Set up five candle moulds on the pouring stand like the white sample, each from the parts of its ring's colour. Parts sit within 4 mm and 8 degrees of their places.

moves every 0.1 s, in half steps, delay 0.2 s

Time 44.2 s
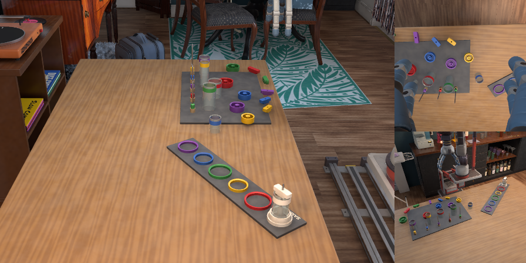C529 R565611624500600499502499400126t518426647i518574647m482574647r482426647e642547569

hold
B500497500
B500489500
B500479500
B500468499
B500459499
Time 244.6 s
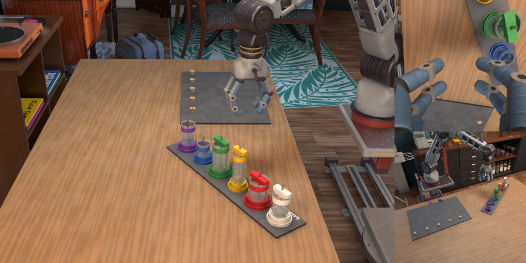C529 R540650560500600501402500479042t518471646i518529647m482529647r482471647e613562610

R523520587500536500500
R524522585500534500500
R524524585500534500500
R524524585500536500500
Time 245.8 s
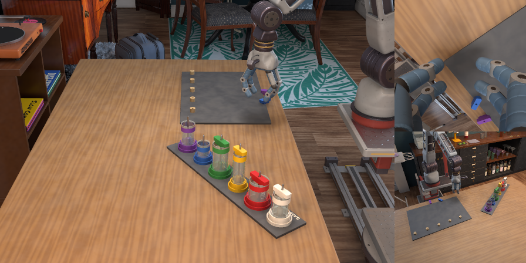C529 R557666620500600500419500559042t518471646i518529647m482529647r482471647e632548637

R525534597502530501500
R527534595501526498500
R524534585501520498500
R519530569502516501500
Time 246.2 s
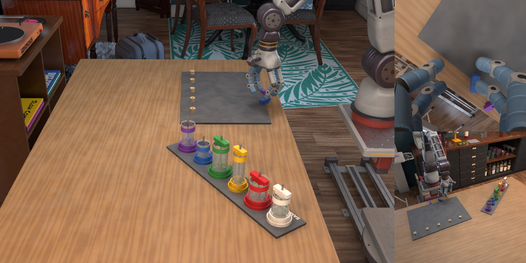C529 R562673638500600499433500574042t518471646i518529647m482529647r482471647e633548642

R511528537
R504524514
R500514503501500498500
hold
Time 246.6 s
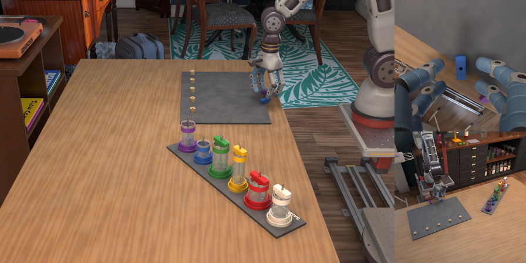C529 R565680650500600500440500580042t518471646i518529647m482529647r482471647e631548646

hold
hold
R498502499t500503500i500496500m500496500r500504500
R498506499t500505500i500495500m500495500r500505500
R498510499i500495500m500495500r500505500
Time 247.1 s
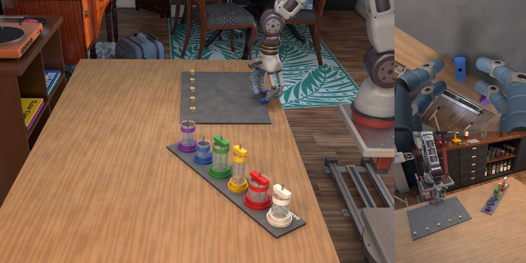C529 R565680650500600500440500580042t518471646i518529647m482529647r482471647e630549646

R498512499t500504500i500495500m500495500r500505500
R498512499t500504500i500495500m500495500r500505500
R500510500t500504500i500495500m500495500r500505500
R501510498t500504500i500495500m500495500r500505500
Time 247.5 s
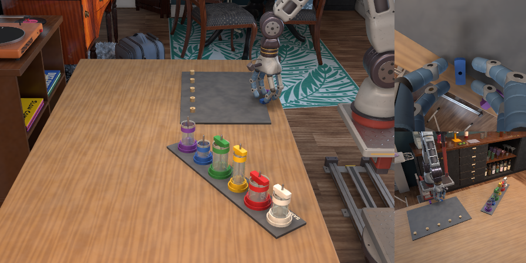C529 R565683650500600500440500580030t518477646i518523647m482523647r482477647e628549646

R500510500t500504500i500495500m500495500r500505500
R500508500t500504500i500495500m500495500r500505500
R500504500t500504500i500495500m500495500r500506500
Rt500504500i500495500m500495500r500506500
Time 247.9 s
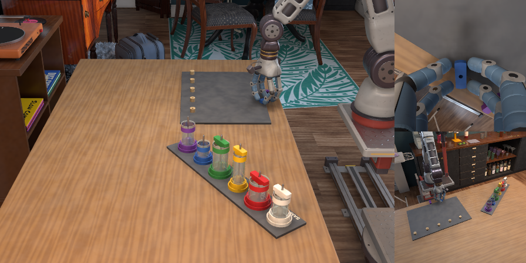C529 R565685650500600500440500580018t518483646i518517647m482516647r482484647e626550646

Rt500504501i500494500m500499500r500501500
Rt500502499i500496498m500495498r500505498
R498492499t500506497i500490495m500489495r500512495
R498478496500498500500t500510495i500484492m500483492r500518492
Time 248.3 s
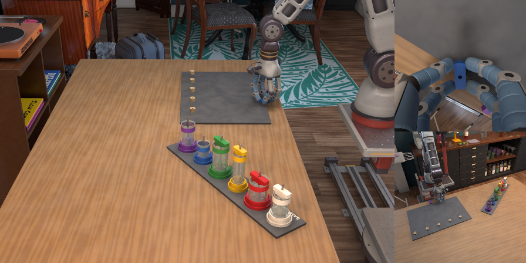C529 R565685650500600500440500580013t518485647i518514648m482515647r482485648e626550646

R486466476499492502500t500511495i500484493m500482492r500518492
R469466445500482500500m500483493
R456470424500474500500
R452472416500470500500
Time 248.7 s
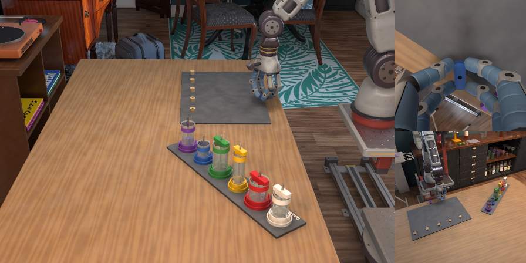C529 R563680646500600500437500577011t518486646i518513646m482513646r482486647e629549646

R455474418500468500500
R457478422500464500500
R456480427500464500500
R459482429500464500500
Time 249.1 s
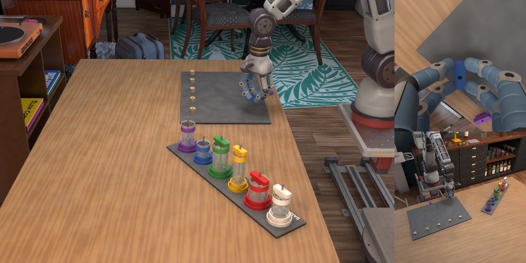C529 R551673626500600501418500558011t518486646i518513646m482513646r482486647e624551638

R461482430499464502500
R462482432499464502500
R463482435500462500500
R461484436500462500500
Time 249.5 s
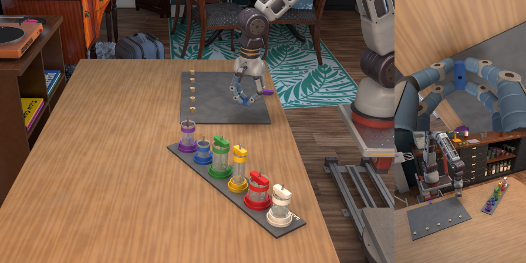C529 R544670613500600501407499537011t518486646i518513646m482513646r482486647e620553634

R463484435500464500500
R463484435500464500500
R463484435500464500500
R461486433500464500500
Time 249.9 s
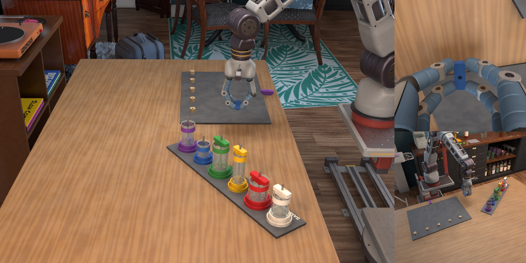C529 R536666599500600501400500509011t518486646i518513646m482513646r482486647e614556628

R461486430499462502500
R459486429499464502500
R459484426500464500500
R456484424500464500500
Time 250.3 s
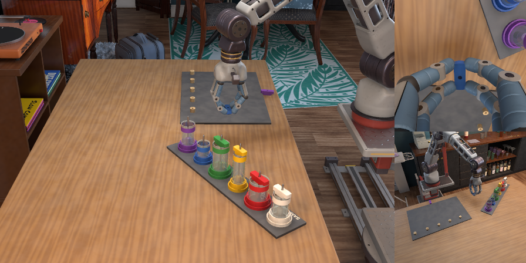C529 R526662582499600501402499478011t518486646i518513646m482513646r482486647e606563619

R454486420500466500500
R452488416500468500500
R455496421500472500500
R461506433500478500500
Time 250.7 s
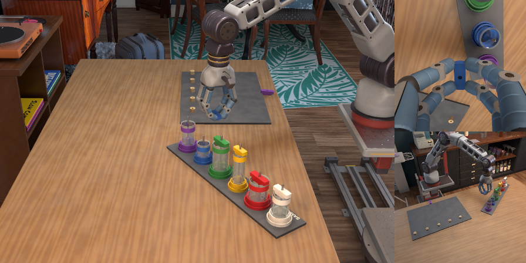C529 R516659564499600501411500453011t518486646i518513646m482513646r482486647e597574609

R473516453499486502500
R488522480
R498516496
R500510500
